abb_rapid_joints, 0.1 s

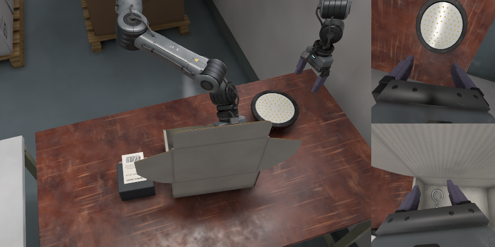R joints 83 23 -98 67 -46 -31 -53, 750 -151 162, 67 -3 -74, -4 -100 0, 68. L joints 105 37 -116 84 -64 17 -132, 580 232 194, 7 -17 -98, -100 0 -7, 94. Torso joints 440. Base. Camera 1199 -519 1102, -54 23 -81, 39 92 0
T_ROB_R: MoveAbsJ [83.5,22.5,-97.7,66.5,-45.8,-30.6,-53.0], vmax, fine, tool0;
T_ROB_R: g_MoveTo 67.7;
T_ROB_L: MoveAbsJ [104.6,37.4,-115.9,84.4,-64.0,17.0,-131.5], vmax, fine, tool0;
T_ROB_L: g_MoveTo 94.0;
Set_torso [440.3];
Set_base [0.0,0.0,0.0];

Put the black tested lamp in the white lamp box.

T_ROB_R: MoveAbsJ [85.7,21.7,-98.3,68.2,-50.7,-27.7,-56.5], vmax, fine, tool0;
T_ROB_R: g_MoveTo 73.7;
T_ROB_L: MoveAbsJ [103.9,37.5,-116.0,84.5,-63.5,16.4,-131.6], vmax, fine, tool0;
Set_base [0.3,0.0,0.0];
